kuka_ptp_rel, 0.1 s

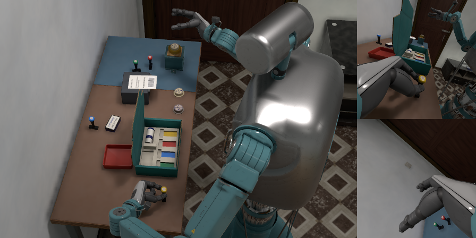R joints 4 23 3 138 -12 -56 129, 504 -322 1174, 93 37 5, 37 -92 -14, 96, tips 15 -12 123, 21 106 124, 4 106 125. L joints 21 59 -44 88 128 -66 -36, 313 230 893, -59 -58 -56, -70 72 0, 2, tips 15 -32 124, 16 -55 126, 7 -43 71. Torso joints 369. Base. Camera -39 905 2213, 25 -58 -77, -92 -39 0

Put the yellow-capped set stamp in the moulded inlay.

L: GRIP(0.4)
L: SET_middle({middle_x 0.0, middle_y -0.1, middle_z -1.5})
